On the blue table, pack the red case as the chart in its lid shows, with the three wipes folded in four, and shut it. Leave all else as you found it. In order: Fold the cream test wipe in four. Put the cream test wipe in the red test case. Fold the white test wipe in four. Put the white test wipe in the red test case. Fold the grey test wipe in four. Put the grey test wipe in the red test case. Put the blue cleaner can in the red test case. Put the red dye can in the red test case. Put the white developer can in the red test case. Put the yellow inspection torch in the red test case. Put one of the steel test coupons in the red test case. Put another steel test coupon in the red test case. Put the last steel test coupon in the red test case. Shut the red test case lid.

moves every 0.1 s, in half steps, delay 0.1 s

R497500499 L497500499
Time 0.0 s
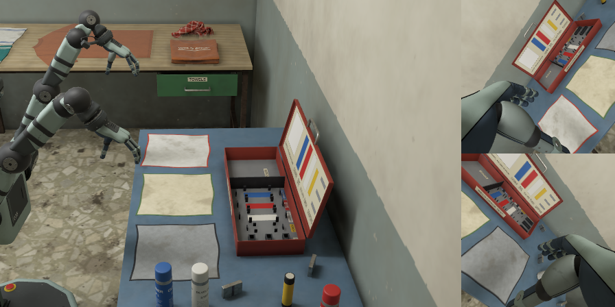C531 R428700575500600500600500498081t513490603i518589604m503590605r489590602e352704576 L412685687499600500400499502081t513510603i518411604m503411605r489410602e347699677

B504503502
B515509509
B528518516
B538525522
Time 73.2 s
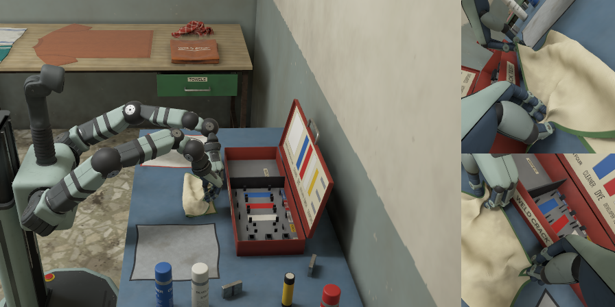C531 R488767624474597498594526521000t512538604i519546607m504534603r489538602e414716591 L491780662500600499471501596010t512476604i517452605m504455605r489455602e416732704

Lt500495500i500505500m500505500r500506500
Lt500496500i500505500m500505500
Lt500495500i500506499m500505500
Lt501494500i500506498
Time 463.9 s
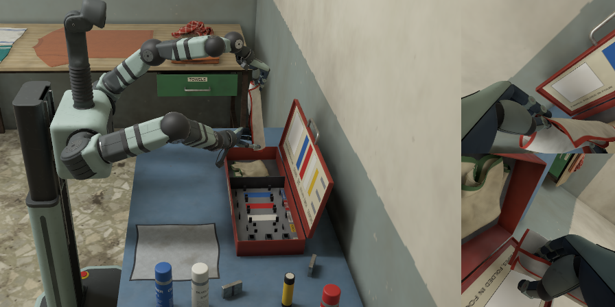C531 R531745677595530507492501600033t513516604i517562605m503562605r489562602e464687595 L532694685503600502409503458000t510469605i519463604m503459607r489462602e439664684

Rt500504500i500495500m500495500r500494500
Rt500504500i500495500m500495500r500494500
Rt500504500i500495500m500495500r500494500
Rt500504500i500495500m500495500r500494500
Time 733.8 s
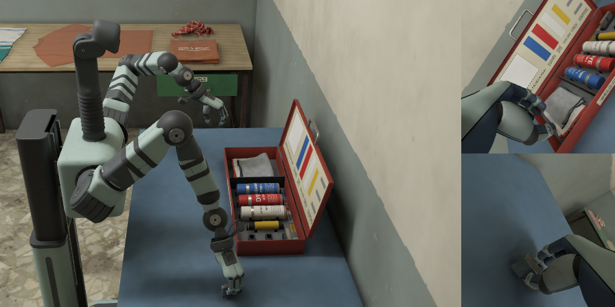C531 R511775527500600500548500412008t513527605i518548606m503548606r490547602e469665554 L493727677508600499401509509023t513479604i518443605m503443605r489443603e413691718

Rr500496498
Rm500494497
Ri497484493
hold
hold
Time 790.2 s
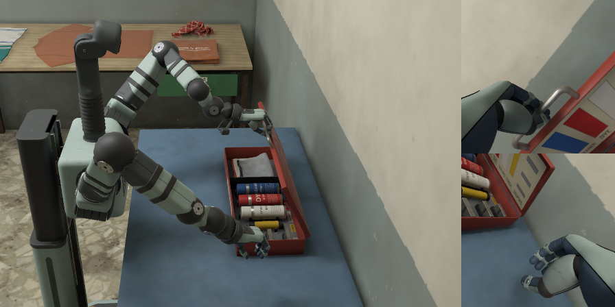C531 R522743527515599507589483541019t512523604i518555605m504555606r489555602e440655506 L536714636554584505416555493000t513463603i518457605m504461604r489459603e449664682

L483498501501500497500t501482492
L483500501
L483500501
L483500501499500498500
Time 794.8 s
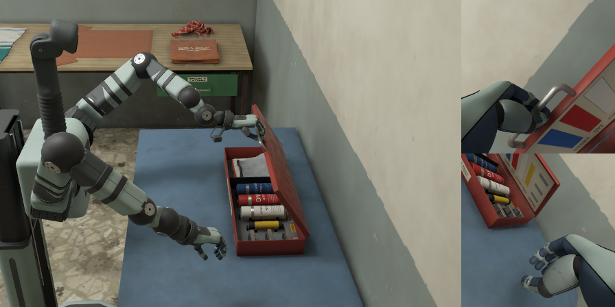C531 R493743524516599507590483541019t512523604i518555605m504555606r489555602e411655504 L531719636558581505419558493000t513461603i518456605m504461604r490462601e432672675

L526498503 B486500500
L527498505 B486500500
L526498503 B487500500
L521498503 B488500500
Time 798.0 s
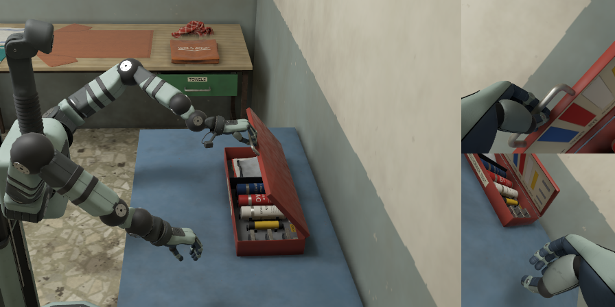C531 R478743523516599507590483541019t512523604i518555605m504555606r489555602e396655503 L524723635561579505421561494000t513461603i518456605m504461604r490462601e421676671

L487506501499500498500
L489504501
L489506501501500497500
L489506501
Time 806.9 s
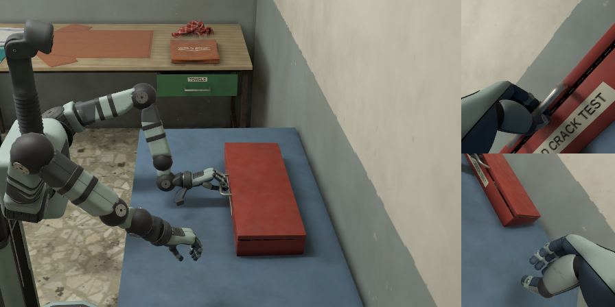C531 R478743523516599507590483541019t512523604i518555605m504555606r489555602e396655503 L502766633581558506442581495000t512465604i517456605m503461605r490462602e432693658

L498506501501500497500
L496506502
L499506503
L499504503
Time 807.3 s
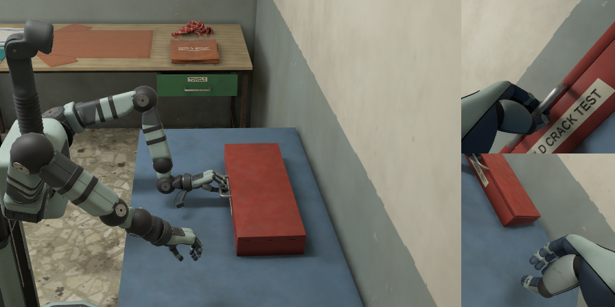C531 R478743523516599507590483541019t512523604i518555605m504555606r489555602e396655503 L502768633582557506443582496000t512465604i517456605m503461605r490462602e433694657

L498506501
L498506501499500498500m500499500r500497500
L496506502
L496506502
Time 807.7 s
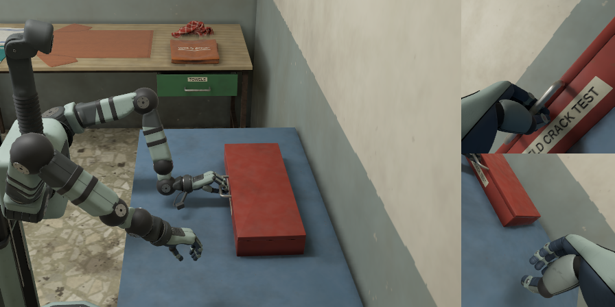C531 R478743523516599507590483541019t512523604i518555605m504555606r489555602e396655503 L502769633582556506444583495000t512464604i517456605m503460605r490460602e434696656

L498504501
L498502501
hold
Lm500501500
hold
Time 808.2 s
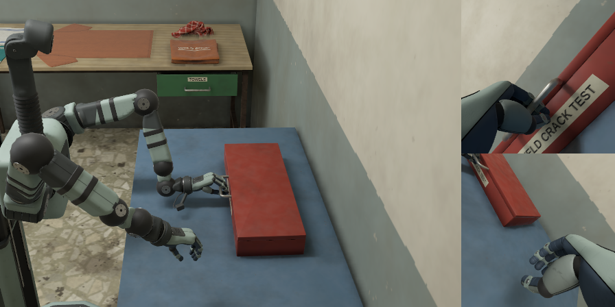C531 R478743523516599507590483541019t512523604i518555605m504555606r489555602e396655503 L502770633582556506444583495000t512464604i517455605m503460605r490459602e434697655

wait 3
L498500501
hold
L498500501
hold
hold
L496496502
L496494502t499504500i500498500m500495500r499495500
L494494501t499512501i500491501m500489501r500491500
L494492501t499516500i500487500m499480502r500482501
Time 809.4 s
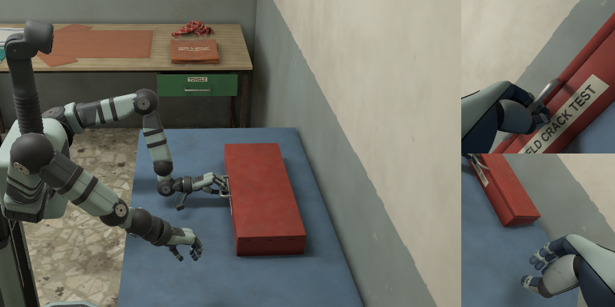C531 R478743523516599507590483541019t512523604i518555605m504555606r489555602e396655503 L502770633582556506444583495000t512464604i517455605m503460605r490458602e434697655

L494492501t500514500i500488500m500486500r500486500
L496492502m500491499r500491500
L496496502
Lt501501500
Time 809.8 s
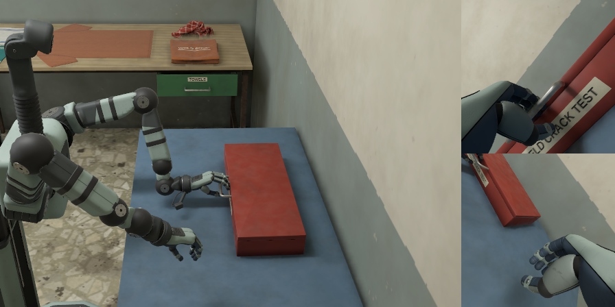C531 R478743523516599507590483541019t512523604i518555605m504555606r489555602e396655503 L501769633582556506444583496024t512479604i517442605m503443605r490442602e433695656

hold
hold
hold
L489492501
L482488499
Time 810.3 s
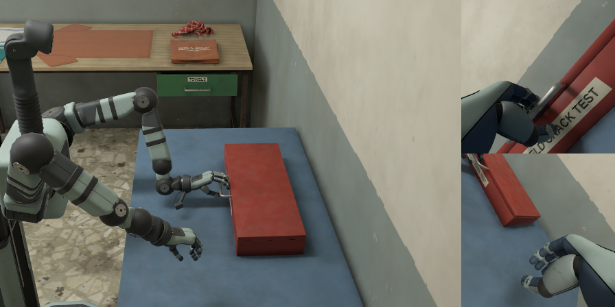C531 R478743523516599507590483541019t512523604i518555605m504555606r489555602e396655503 L501769633582556506444583495027t512480604i517441605m503441605r490441602e433695656

L478484499
L474482501
L471480500
L471478500
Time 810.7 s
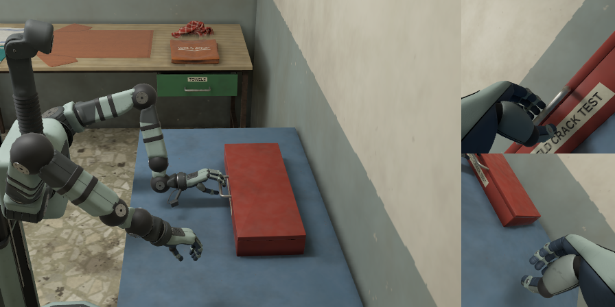C531 R478743523516599507590483541019t512523604i518555605m504555606r489555602e396655503 L497766633582556506444583495027t513480604i517441605m503441605r490441602e432692658

L473478504
L474482505
L478482504
L482484504
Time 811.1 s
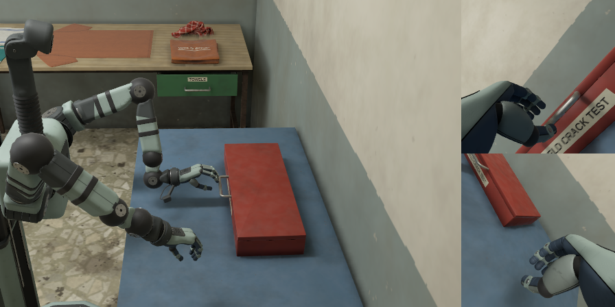C531 R478743523516599507590483541019t512523604i518555605m504555606r489555602e396655503 L491761633582556506444583495027t513480604i517441605m503441605r490441602e430689661

L488490503
hold
hold
hold
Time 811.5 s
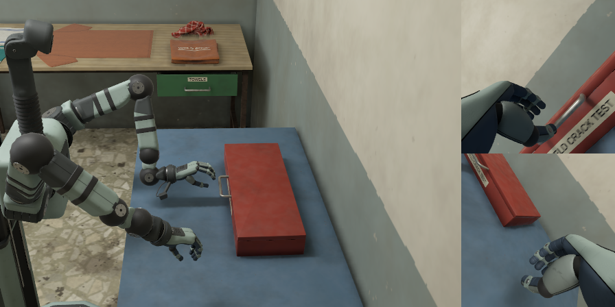C531 R478743523516599507590483541019t512523604i518555605m504555606r489555602e396655503 L489759633582556506444583495027t513480604i517441605m503441605r490441602e429687662

Rt500497500i500504500m500504500r500504500 L493494514502502504500t500504500i500496500m500496500r500496500
Rt500493500i500507500m500507500r500507500 L488490526502506508500t500507500i500492500m500492500r500492500
Rt501490500i500510500m500510500r500510500 L485486529501508511500t500510500i500489500m500489500r500489500
Rt501489500i500511500m500511500r500511500 L484486532501508511500t500512500i500489500m500489500r500488500
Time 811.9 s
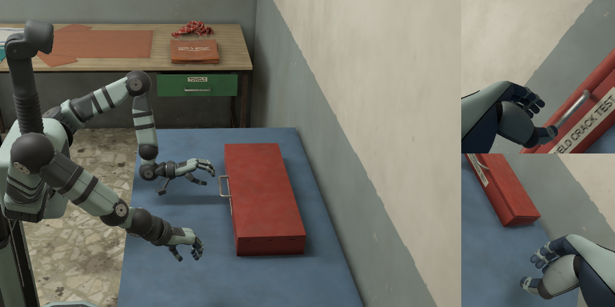C531 R478743523516599507590483541028t512519604i518559605m504560606r489560602e396655503 L487758637580560504440580498036t512485604i517436605m503436605r490436602e428682660

Rt500488500i500512500m500511500r500512500 L481486535501508513500t500512500i500489500m500489500r500489500
Rt500488500i500512500m500511500r500512500 L481486540502508514500
L485484534501506513500
L492488517
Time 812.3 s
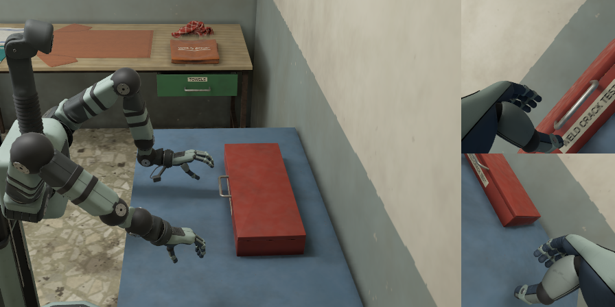C531 R478743523516599507590483541055t512506604i518574606m504573606r489574603e396655503 L484755645574567500433574503060t512497604i518424605m503424605r490424602e423672639

hold
L499500507
hold
hold
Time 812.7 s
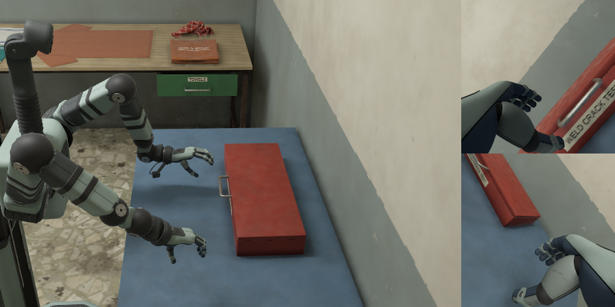C531 R478743523516599507590483541061t513503604i518576605m504576606r489577603e396655503 L483754646573568500432573503062t512498604i518424605m503424605r490423602e421672628

hold
hold
hold
R498498501
hold
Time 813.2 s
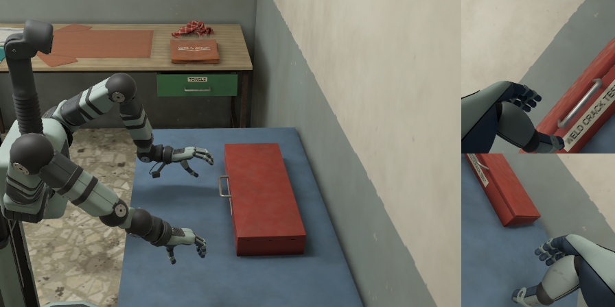C531 R478743523516598507590483541061t513503604i518576605m504576606r489577603e396655503 L483754646573568500432573503062t512498604i518424605m503424605r490423602e421672629

hold
hold
B496500500
B484500500
B468500500
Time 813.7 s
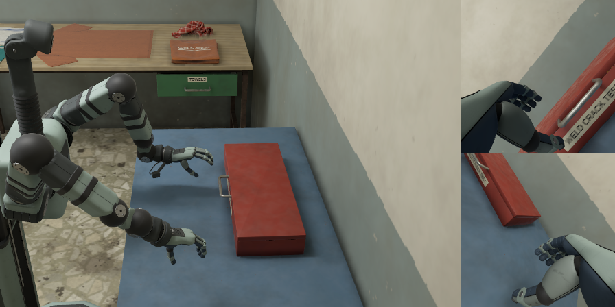C531 R478744523515599507590483541061t513503604i518576605m504576606r489577603e395655502 L483754646573568500432573503062t512498604i518424605m503424605r490423602e420672629

B456500500
B451500500
B452500500
B460500501
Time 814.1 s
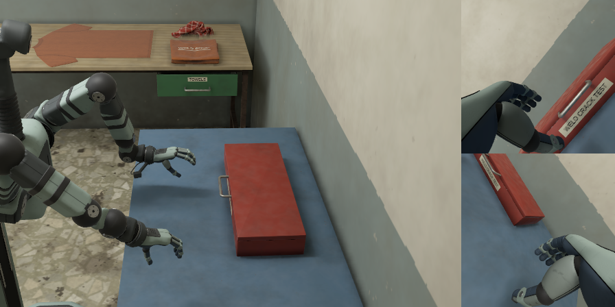C531 R459743521516598507589482541061t513503604i518576605m504576606r489577603e377655501 L465754644573568500432573503062t512498604i518424605m503424605r490423602e403671627

B474500501
B490500500
hold
hold
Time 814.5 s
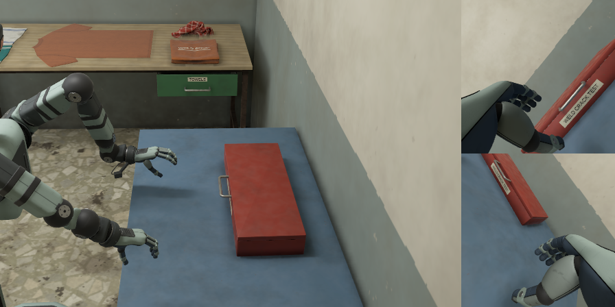C531 R447743520516598507589482541061t513503604i518576605m504576606r489577603e367655500 L452754643573568500432573503062t512498604i518424605m503424605r490423602e391672626

hold
hold
hold
hold
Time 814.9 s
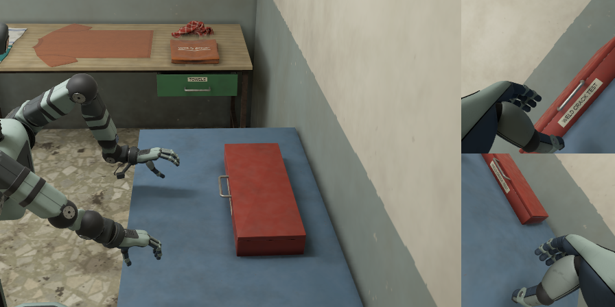C531 R449744520515599507590483541061t513503604i518576605m504576606r489577603e366655500 L454754643573568500432573503062t512498604i518424605m503424605r490423602e391672626

hold
hold
hold
hold
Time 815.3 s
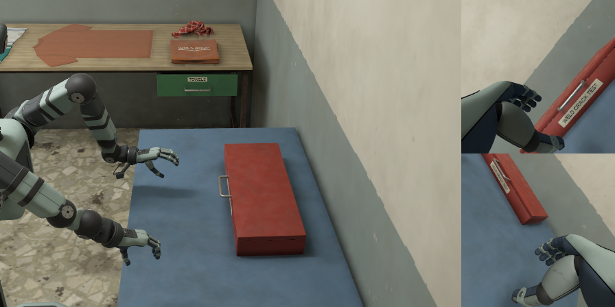C531 R449743520515599507590483541061t513503604i518576605m504576606r489577603e366655500 L454754643573568500432573503062t512498604i518424605m503424605r490423602e391672626

hold
hold
hold
hold
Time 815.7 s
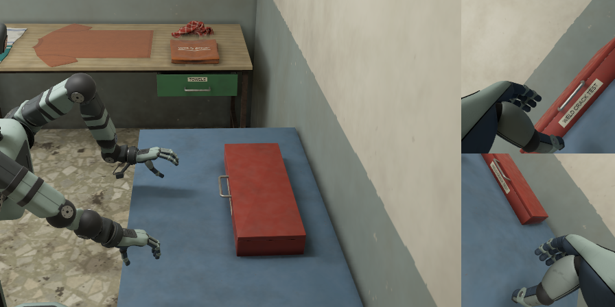C531 R448743520516598507589483541061t513503604i518576605m504576606r489577603e366655500 L453754643573568500432573503062t512498604i518424605m503424605r490423602e391672626

hold
hold
hold
hold
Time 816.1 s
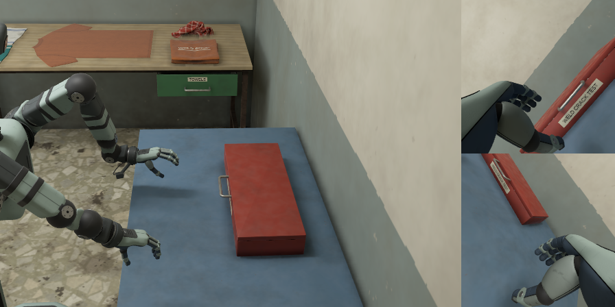C531 R448743520516599507589483541061t513503604i518576605m504576606r489577603e366655500 L453754643573568500432573503062t512498604i518424605m503424605r490423602e391672626

hold
hold
hold
hold
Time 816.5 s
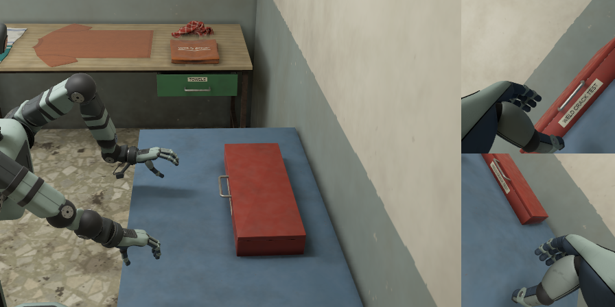C531 R448743520516599507589483541061t513503604i518576605m504576606r489577603e366655500 L453754643573568500432573503062t512498604i518424605m503424605r490423602e391672626

done
